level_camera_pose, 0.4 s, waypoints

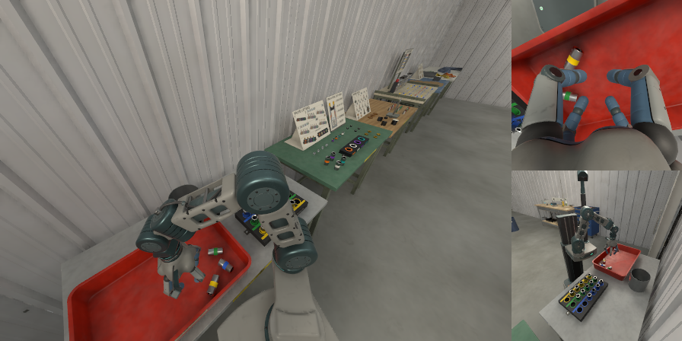R -230 636 232, 3 100 2, -92 2 38, 54, tips 0 -36 158, 37 0 158, 0 36 157, -36 0 157. Base. Camera 1561, 0 63 78, 100 0 0
R443659308503600502408502538054t500500500i500500500m500500500r500500500 B500500500

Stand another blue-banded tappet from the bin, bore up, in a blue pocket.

R424662288498600496402498518053r500500501
